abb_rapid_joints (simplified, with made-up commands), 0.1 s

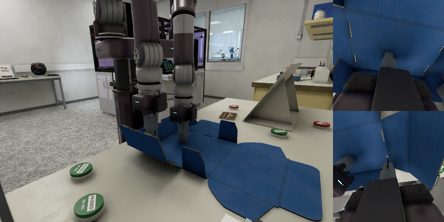R joints 5 47 40 86 -1 7 -18, 398 -220 74, -1 0 -100, 24 -97 0, 3. L joints -40 81 2 81 -1 16 54, 387 -82 15, 0 1 -100, 24 -97 0, 0. Torso joints 839. Base. Camera 809 -464 283, -77 57 -28, 59 80 -2
T_ROB_R: MoveAbsJ [5.2,47.5,39.8,86.3,-1.4,7.3,-17.8], v10, fine, tool0;
T_ROB_R: g_MoveTo 3.0;
T_ROB_L: MoveAbsJ [-39.8,81.2,2.4,80.8,-1.0,15.7,54.4], v10, fine, tool0;
T_ROB_L: g_MoveTo 0.0;
Set_torso [838.8];
Set_base [0.0,0.0,0.0];

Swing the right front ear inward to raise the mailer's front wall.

T_ROB_R: MoveAbsJ [4.5,51.4,38.6,82.0,1.3,8.0,-19.6], v200, fine, tool0;
T_ROB_R: g_MoveTo 17.7;
T_ROB_L: MoveAbsJ [-39.8,82.3,2.4,79.9,-0.6,15.7,54.0], v50, fine, tool0;
Set_torso [837.8];
Set_base [0.1,-0.1,0.0];
